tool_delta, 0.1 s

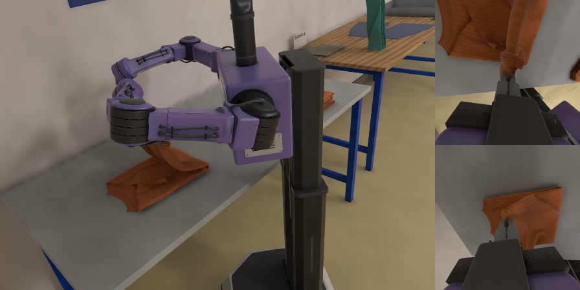R -416 546 1175, -14 98 -14, 70 19 68, 6. L -276 546 1023, 23 95 23, 68 -32 66, 6. Base. Camera 1557, -6 50 86, 99 13 0

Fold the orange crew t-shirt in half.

R500483527490500500494 L500473515497500500499 B500500500
